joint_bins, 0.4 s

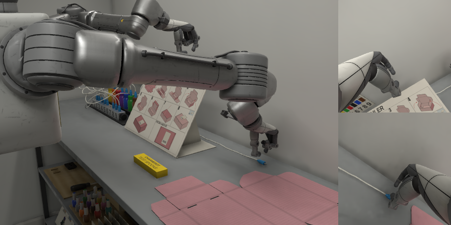R joints 76 31 -87 58 -129 43 -116, 808 -95 884, 10 0 -99, 99 0 10, 10, tips 17 32 122, 18 70 123, 7 47 80, -11 43 71. L joints 81 66 -72 124 39 -75 85, 696 181 1221, 34 0 -94, -94 0 -34, 11, tips 17 -32 122, 18 -70 124, 7 -47 80, -11 -43 71. Torso joints 788. Base. Camera -72 -843 1361, 53 80 -28, 83 -55 -1

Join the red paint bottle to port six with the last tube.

121 124 126 122 121 121 132 24 128 128 128 128 128 128 128 128 128 128 128 128 128 128 128 128 128 128 128 26 128 128 128 128 128 128 128 128 128 128 128 128 128 128 128 128
